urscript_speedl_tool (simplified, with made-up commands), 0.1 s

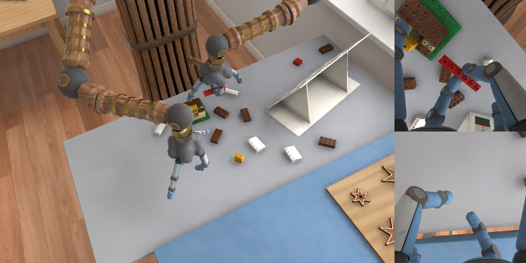R -129 1073 638, 0 100 1, 90 1 -44, 41, tips 0 -31 179, 144 0 159, 0 30 178, -146 0 158. L -27 1078 1002, -7 98 18, -35 -19 92, 9, tips 0 19 181, 116 0 177, 0 -10 175, -116 0 177. Base. Camera 1197, -8 81 59, 100 9 0

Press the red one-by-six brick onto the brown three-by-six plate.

right: speedl(in_tool([-0.020, 0.007, 0.003, 0.00, -0.01, 0.06]), a=5)
right: rq_move(202)
right: set_thumb([0.000, 0.000, 0.000])
right: set_index([0.000, 0.000, 0.000])
right: set_middle([0.000, 0.000, 0.000])
right: set_ring([0.000, 0.000, 0.000])
left: speedl(in_tool([0.219, 0.062, 0.021, -0.18, -0.02, -0.02]), a=5)
left: rq_move(255)
left: set_thumb([0.000, 0.000, 0.000])
left: set_index([0.000, 0.000, 0.000])
left: set_middle([0.000, 0.000, 0.000])
left: set_ring([0.000, 0.000, 0.000])
set_base([0.000, 0.000, 0.00])
